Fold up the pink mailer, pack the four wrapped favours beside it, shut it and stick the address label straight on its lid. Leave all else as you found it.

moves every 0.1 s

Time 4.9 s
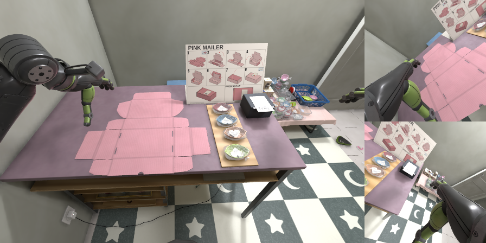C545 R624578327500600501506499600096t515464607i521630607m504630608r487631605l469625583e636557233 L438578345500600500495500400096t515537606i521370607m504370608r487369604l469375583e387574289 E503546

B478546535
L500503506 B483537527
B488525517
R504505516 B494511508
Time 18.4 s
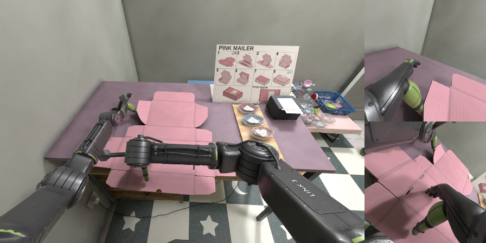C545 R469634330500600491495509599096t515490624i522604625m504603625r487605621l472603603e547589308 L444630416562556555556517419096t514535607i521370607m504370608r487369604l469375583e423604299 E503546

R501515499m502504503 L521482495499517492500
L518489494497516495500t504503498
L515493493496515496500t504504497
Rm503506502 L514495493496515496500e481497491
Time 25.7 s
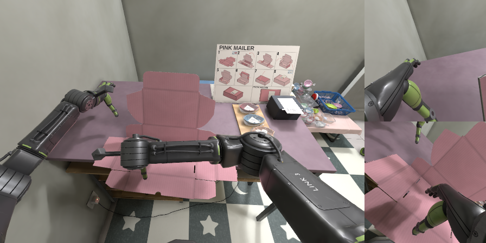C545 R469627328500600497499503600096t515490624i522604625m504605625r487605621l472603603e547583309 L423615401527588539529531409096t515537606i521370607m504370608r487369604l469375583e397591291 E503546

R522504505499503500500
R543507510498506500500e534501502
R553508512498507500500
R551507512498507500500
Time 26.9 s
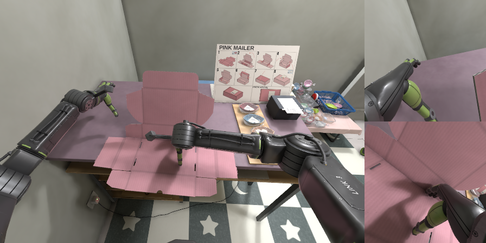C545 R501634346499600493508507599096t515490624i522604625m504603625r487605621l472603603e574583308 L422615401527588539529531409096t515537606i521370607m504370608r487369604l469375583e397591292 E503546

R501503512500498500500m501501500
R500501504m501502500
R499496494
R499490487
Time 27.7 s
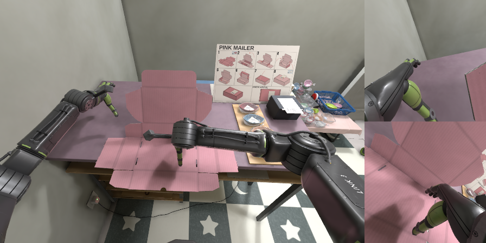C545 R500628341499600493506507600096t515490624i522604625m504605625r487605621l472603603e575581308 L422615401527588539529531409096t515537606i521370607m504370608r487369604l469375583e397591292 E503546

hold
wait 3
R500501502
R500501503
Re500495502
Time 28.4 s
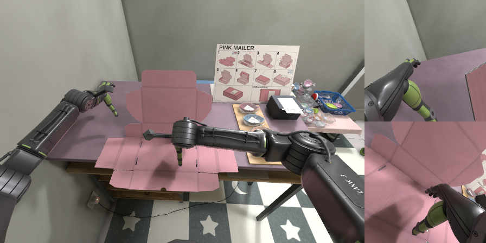C545 R500627341500600493506507600096t515490624i522604625m504604625r487605621l472603603e575581308 L422615401527588539529531409096t515537606i521370607m504370608r487369604l469375583e397591291 E503546

hold
hold
hold
B497498504
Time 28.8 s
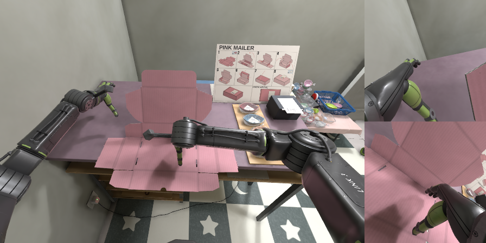C545 R500627341500600493506507600096t515490624i522604625m504604625r487605621l472603603e575580308 L422615401527588539529531409096t515537606i521370607m504370608r487369604l469375583e397591291 E503546

B488490515
B477480531
B467471545
B461465552
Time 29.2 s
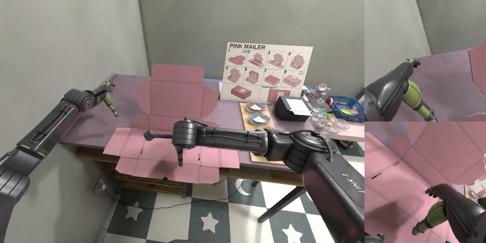C545 R501627340500600493506507600096t515490624i522604625m504604625r487605621l472603603e576580308 L423615400527588538529531409096t515537606i521370607m504370608r487369604l469375583e397591294 E503546

L502500500 B459464553
B462467549
B470474540
B481483526
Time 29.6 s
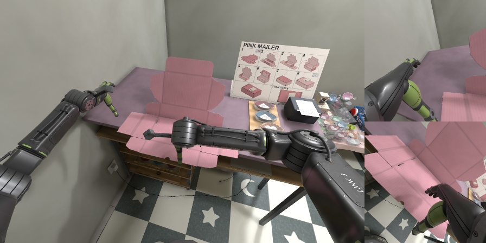C544 R500627342499600494506506600096t515490624i522604625m504604625r487605621l472603603e574581311 L422614402527588539529531409096t515537606i521370607m504370608r487369604l469375583e396591296 E503546

R498504505 B493494511
hold
L496504506
hold
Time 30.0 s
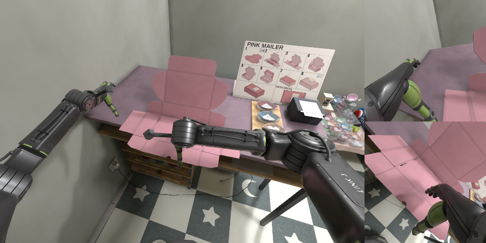C545 R500628341500600493506507600096t515490624i522604625m504604625r487605621l472603603e575580308 L423616401527588538529530409096t515537606i521370607m504370608r487369604l469375583e398591291 E503546

hold
hold
hold
hold
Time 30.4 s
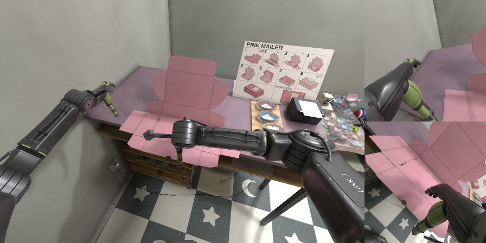C545 R500627341500600493506507600096t515490624i522604625m504604625r487605621l472603603e575580309 L422614401527588539529531409096t515537606i521370607m504370608r487369604l469375583e397591292 E503546

hold
hold
R511498506501497500500t500507501i499492501m500494500r500494500l500497502 L514509480503504503500
R520494510501494500500l500493503 L527517458505508506500
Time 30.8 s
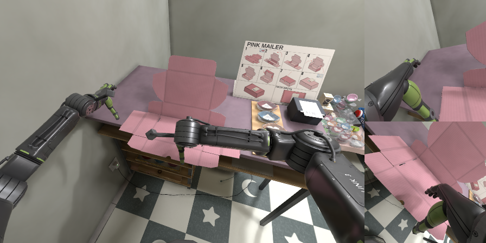C545 R504627342500600494504506600092t515494624i521599626m504601625r487602621l472601604e577580308 L426617395526588540524534409096t515537606i521370607m504370608r487369604l469375583e396592288 E503546

R524492512501493501500t500506500m500495500r500494500 L533521449506510506500
R523493512501493501500t500504500i500497500m500495500r500494500l500498501 L533520451506510506500
R522494514501493500500t500509501i500496500l500499501 L533522451506510506500
R522494514501493500500t500502500i500499500 L533522451506510506500
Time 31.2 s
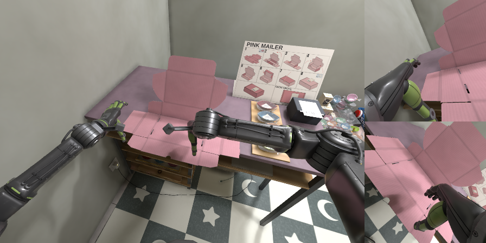C545 R513623347500600496493504600078t515502625i521593626m504595625r487595621l472597606e587577306 L440626373524586545507544411096t515537606i521370607m504370608r487369604l469375583e390600272 E503546

R522494513501493500500t500514500i500494500m500496500 L532521451506510506500
R523493512501493500500t500497499i500501499m500499500 L532521451506510506500
R523493512501493500500e525486489 L533521451506510506500e497510453
R523493513501493500500i500504500 L532521451505510506500
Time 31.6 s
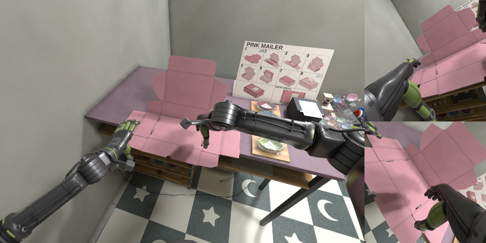C545 R521619351500600498483502599076t515503625i521593625m504593625r487595621l472595607e596573302 L452633354523584549491552415096t515537606i521370607m504370608r487369604l469375583e389606256 E503546

R522494513501493501500 L532522451505510506500
R521494513501492501500 L531522453506509506500
R520495514501491500500 L530522456506509506500
R515497515501489500500 L527522461505508505500
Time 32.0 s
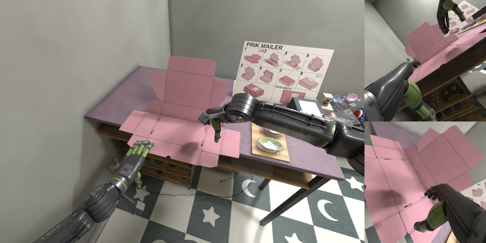C545 R531616357500600500470500595080t515500624i521595626m504594625r487595621l472595607e603570298 L467643331523581554473558423096t515537606i521370607m504370608r487369604l469375583e394612239 E503546

R503503517500483500500 L518523474504506503500
R490509520500476500500 L509523489503503501500
R481512523500471500500 L504524498502501500500
R478514524500470500500 L501524502502500499500
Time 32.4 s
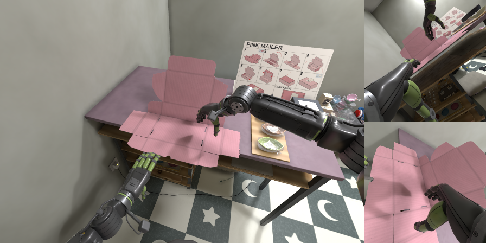C545 R526619365500600500437500578080t515500624i521595626m504594625r487595621l472595607e600569301 L471652325524579557469561428096t515537606i521370607m504370608r487369604l469375583e403617227 E503546

R478515523500470500500 L501523502502500499500
R478518522500471499500 L501521502502500499500
R475525521501477499500 L501517501
R475531519501485500500 L500512501501500499500
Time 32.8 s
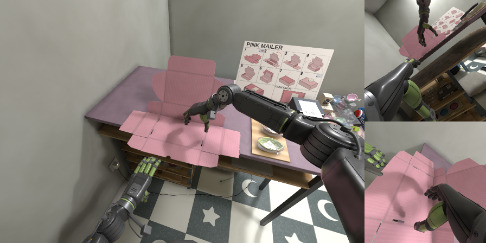C545 R515627373500600499413500549080t515500624i521595626m504594625r487595621l472595607e584574308 L471659325525577559469564429096t515537606i521370607m504370608r487369604l469375583e413621221 E503546

R485523513501493500500
R496510508 L501503502
hold
hold
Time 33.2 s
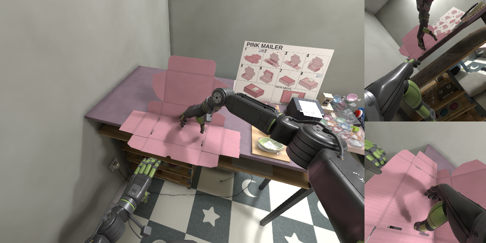C545 R513631374500600500411500546080t515500624i521595626m504594625r487595621l472595607e578577309 L471660325525577559470564430096t515537606i521370607m504370608r487369604l469375583e416622220 E503546

hold
hold
R501502505 L502500501
R502502506 L503500501
hold
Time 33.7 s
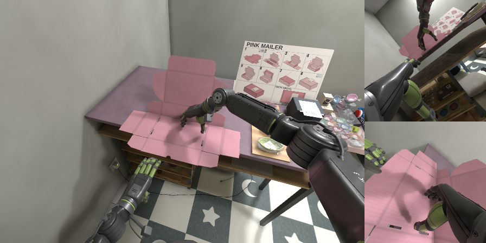C545 R513631375500600500411500546080t515500624i521595626m504594625r487595621l472595607e578577309 L471660325525577559470564430096t515537606i521370607m504370608r487369604l469375583e416622220 E503546

R500502505500499500500
hold
hold
hold
R500502504e512507494
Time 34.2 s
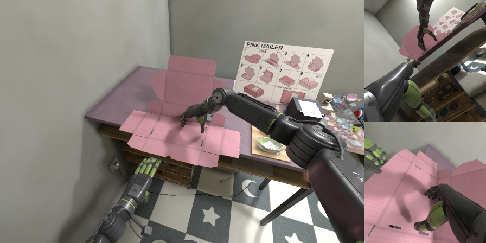C545 R513631375500600500411500545080t515500624i521595626m504594625r487595621l472595607e578577309 L471660325525577559470564430096t515537606i521370607m504370608r487369604l469375583e416622220 E503546

Re509516491
Re507519490
R500501505e505519490
Re503520489
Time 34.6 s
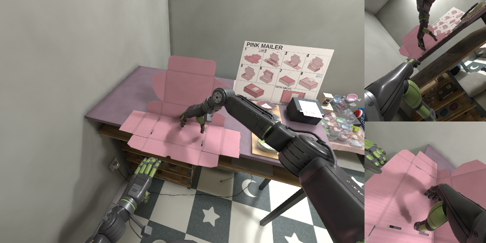C545 R513631375500600500411500545080t515500624i521595626m504594625r487595621l472595607e575585307 L471660325525577559470564430096t515537606i521370607m504370608r487369604l469375583e416622220 E503546

R500501504e501520489
Re499521489
Re497522489
R500502504e495521489
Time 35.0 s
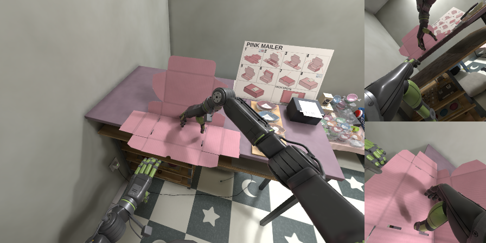C545 R513631375500600500411500545080t515500624i521595626m504594625r487595621l472595607e569592304 L471660325525577559470564430096t515537606i521370607m504370608r487369604l469375583e416622220 E503546

Re492521488
Re490520488
L501501502
hold
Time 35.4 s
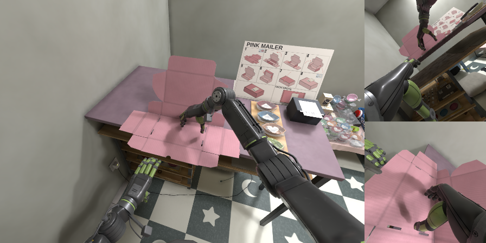C545 R513631375500600500411500546080t515500624i521595626m504594625r487595621l472595607e563597302 L471660325525577559470564430096t515537606i521370607m504370608r487369604l469375583e416622220 E503546

hold
hold
R499510503 L504500506
R498517502499500500500 L506499510
R498522501 L507498512
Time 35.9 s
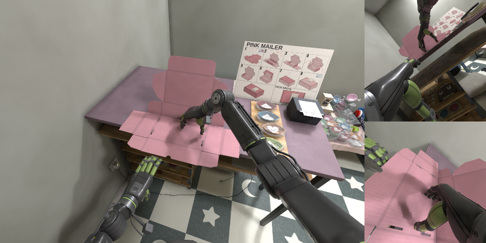C545 R513634374500600500411500546080t515500624i521595626m504594625r487595621l472595607e563598302 L472660327525577559470564430096t515537606i521370607m504370608r487369604l469375583e416622222 E503546

R498520501 L507498512e496499501
R500518501 L507499512e497499501
Ri501500500m500503501 L507497513499500500500e496499502
Rt502501501 L506489510497500501500m501497499e481492508
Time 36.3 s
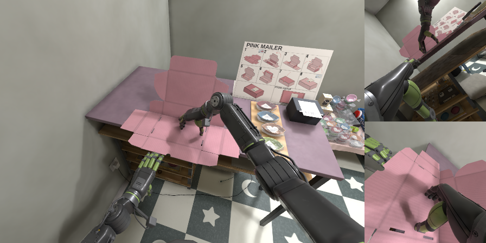C544 R512635376499600502411499546081t513498624i520595625m503593624r487595621l472595607e563599303 L474658332525576560471565430096t515537606i521370607m502373609r487369604l469375583e415623229 E503546

L505480506495501502500m503496499
Rt504502501m501504502 L504473505492501503500m504495498
Rt504503501 L504470506489502505500m504494497
Rt505503501 L505470509487502506500m505493497
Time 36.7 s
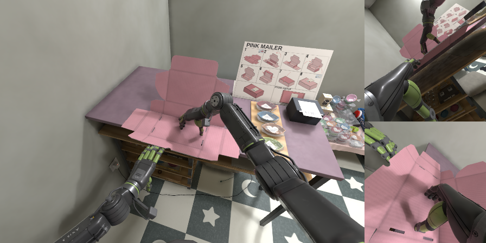C545 R512635376499600502411498546081t513497624i521595625m503592625r487595621l472595607e562599302 L474648333522582553469557424096t515537606i521370607m503373610r487370605l469375583e400617243 E503546

Rt505504501i501499500m502505502 L506472511486502506500m504492496r501499499
Rt505504501m502506502 L507477514486502506500r500499500
Rt505504501i499500500 L507481518488502506500m503493496
Rt505504501m501507502 L508486521491502505500
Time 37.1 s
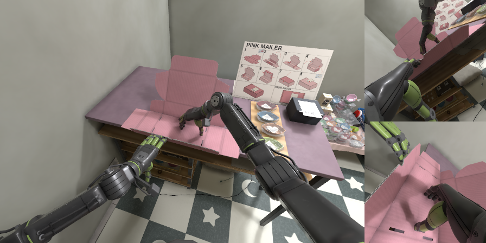C545 R512635375499600502411498546080t514498624i522594625m504592625r487595621l472595607e562599302 L475638337516591538465541416096t515537606i521370607m505370608r488369604l469375583e396611262 E503546

L509492522494501503500m502495497
Rt506505500 L509498524
Rm501507501 L508503525m501496498
Rm501507501 L507506523m500496498
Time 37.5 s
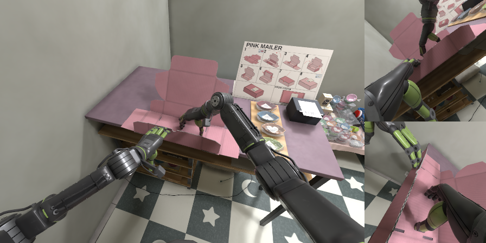C545 R512635375499600502411498546080t514499624i520594625m504593625r487595621l472595607e562599302 L478635346513594532464534413096t515537606i521370607m506369608r487369605l469375583e401611272 E503546

Rm501507501 L506508520
Rm501507501 L506512520m499496498
Rt506504501 L506515519
Rm501507501 L504512513
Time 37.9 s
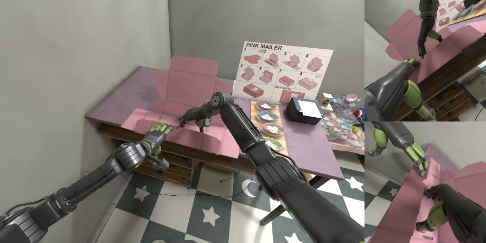C545 R512635375499600502411498546080t514499624i520594625m504594625r487595621l472595607e562599302 L481639353513594532464535414096t515537606i521370607m505369607r487369605l469375583e405612276 E503546

Rt507504501 Lm499497499
Rm501506501 Lm499497500
Rt507504501
hold
Lm499497500
Rt508504501
Rm501505501 Lm499497500
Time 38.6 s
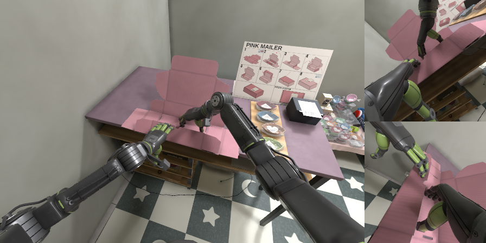C545 R512635376499600502411498546080t514500624i520594625m504595625r487595621l472595607e562598302 L481639354514593534463536414096t515537606i521370607m504369607r487369605l469375583e405613276 E503546

Rt508503501 Lt500496504i500506506m499504506r500507506l502504506
L501504505t500488509i500512510m500512510r500513510l503509511
L501502506t500488509i500513510m500512510r500513510
L501501506t500490507i500514510m500514510r500513509l501509508
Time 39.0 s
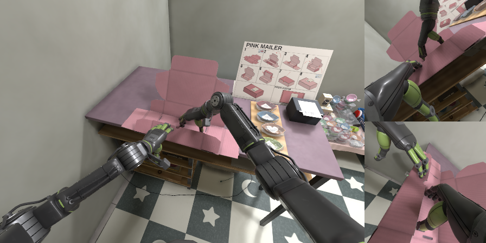C544 R512635376500600502411499546080t514500625i520594625m504595625r487595621l472595607e562598303 L481638355514593534463537415096t515527614i521380616m504374614r487380614l472383592e406613276 E503546

L501501506t500494504i500513508m500514509r500512508l500510508
Rt508503501 L501501507t500496502i500514507m500515508r500513505l500510508
L502502507t500497502i500508504m500515507r500513503l500511508
Rm500504501 L502502507t500496503i500505502m499515506r500505501l500509505
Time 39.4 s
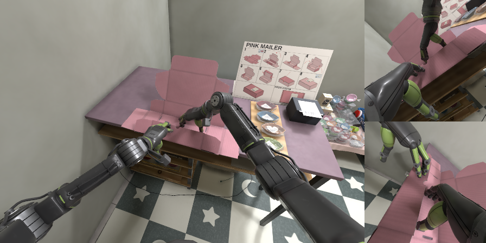C545 R512635376500600502411499545080t514500625i520594625m504595625r487595621l472595607e562598302 L482635356514593534463537415096t515521618i521394624m505384621r487394621l472393601e406612279 E503546

Rt505502500m500502501 L502502507t500493504i500505501m499514504r500504500l500503502
Rt502507501i500496501m500498501 L502503507t500491504m500512502e495496502
Rt501514501i500492501m500496500 L502503508t500493502i500501500m500501501l500501501e495496502
Rt502518501i500491501m500495501 L503499510495500501500t500480505i500509502m500505502e498496505
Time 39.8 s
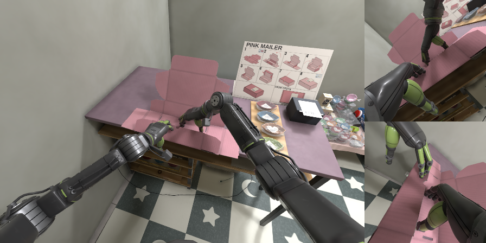C545 R512635375499600502411499546080t513499625i520593626m503594625r487595621l472595607e562598302 L483632359514593533463536414096t515511623i521400626m505398624r487400621l472399604e407610282 E503546

Rt502517501i500492500m501496500 L504495513494500502500t501464504i500519502m500508502
Ri501493500 L504493515495500502500t501459501i500520501m500510500
Rt502511500i501496500 L504493514496500502500t501476500i500510500m500504500
Rt502507500i501498500m500500501 L503490511495500502500t500526497i500483498m499491499
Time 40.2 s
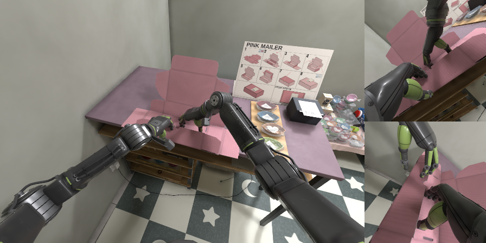C545 R512635375500600501411499546072t514504625i520590626m504592625r487595621l472595607e562598302 L484628363511595528463530412040t516472627i521420627m505412625r487401621l472401605e410608288 E503546

Rt502504500i501500500 L502487508494500502500m499486500r500499500
Rt501501500i501501500m500501500 L502486507494500502500m499485499
Rt501500500i501502500 L503488506494501502500m500496500
Rt501499500i501503500m500502500 L502493505m500502500
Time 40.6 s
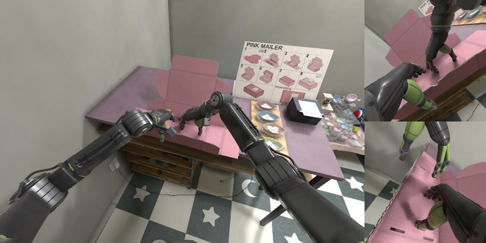C545 R512635375500600501411499546072t514504624i520590625m504591625r487595621l472595607e562598302 L485622364509598520462522410090t515505625i521401626m504397625r487400621l472401605e412604294 E503546

Rt501498500 L501499503
hold
Rt501497500i501503500
hold
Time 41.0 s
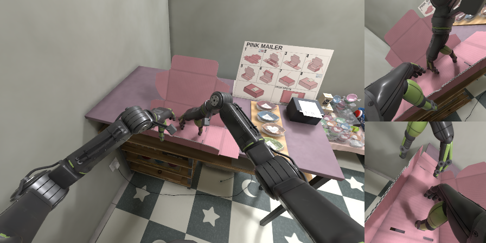C545 R512635375499600501411499546072t514504624i520590625m504592625r487595621l472595607e562598302 L485621364508598519462521410090t515506625i521401626m504400625r487400621l472401605e413603295 E503546

hold
Ri501504500
hold
Rt501496500m500502501 L500504504
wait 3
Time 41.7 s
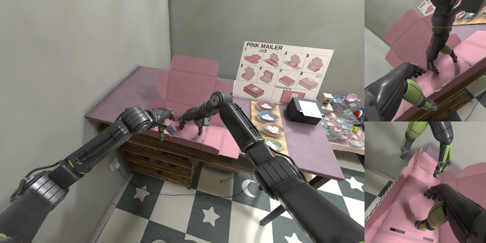C545 R512635375500600501411499546074t514503624i521593626m504592625r487595621l472595607e562598302 L485621365508598519462521410090t515506625i521401626m504400625r487400621l472401605e413603295 E503546

hold
hold
R502518499498499500500 L500502501500499500500 B501501497
R500518497498498500500 L498502498500498500500 B504504493
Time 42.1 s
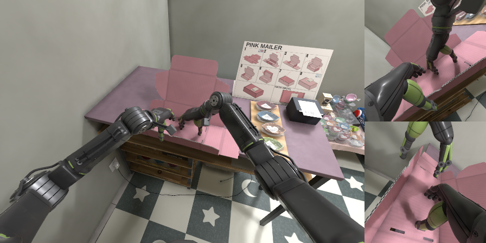C545 R511635375499600501411499545074t514503624i521593626m503592625r487595621l472595607e562598302 L484621364508598519462521410090t515506625i521401626m504400625r487400621l472401605e412603294 E503546

R498518494498497499500 L496503495499498500500 B506507489
R496518494498497499500 L495503494499497500500 B507508487
R496518494498497500500 L495503494 B508508486
R498518494 L497502495500498500500 B507506488
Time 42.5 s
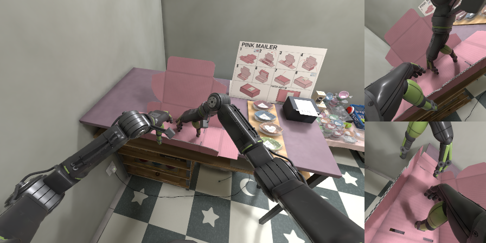C545 R509635372499600501409499542075t514502624i521593626m504591625r487595621l472595607e562599301 L482621360508598519466521408090t515506625i521401626m504400625r487400621l472401605e411604291 E503546

R501518496 L499502498 B504504493
hold
R504518500499499499500
R504518500
